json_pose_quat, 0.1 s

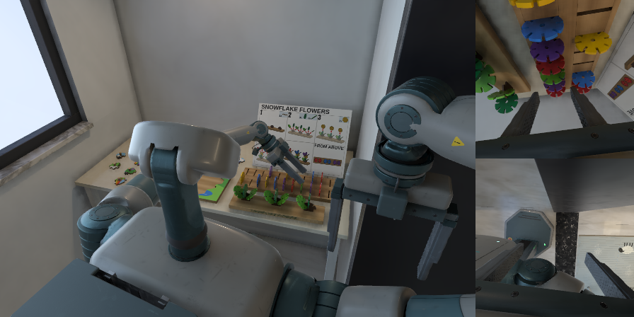R 186 -277 421, 0 0 -100, 0 -100 0, 128. L 799 11 95, 11 -70 -71, 99 15 0, 64. Base. Camera -216 -247 845, 74 40 -54, 44 -89 -5
{"right": {"position": [0.186, -0.277, 0.421], "rotation": [0.000, -1.000, 0.000, 0.001], "gripper": 0.128}, "left": {"position": [0.799, 0.011, 0.095], "rotation": [0.291, 0.602, 0.701, -0.250], "gripper": 0.064}, "base": [0.000, 0.000, 0.000]}

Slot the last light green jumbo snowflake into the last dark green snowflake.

{"right": {"position": [0.185, -0.278, 0.421]}, "left": {"position": [0.800, 0.012, 0.090], "rotation": [0.291, 0.601, 0.701, -0.249]}}
